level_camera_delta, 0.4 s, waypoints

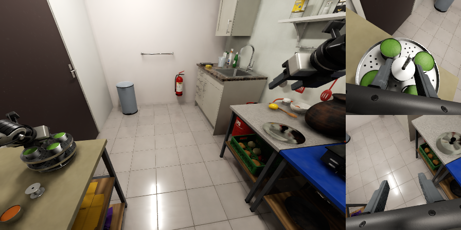R 351 133 393, 8 71 70, 99 0 -12, 57. L -591 400 438, -37 70 61, 86 0 51, 43. Base. Camera 539, 0 53 85, 100 0 0

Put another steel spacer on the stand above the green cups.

R500500500 L500507499500501500515 B500500500
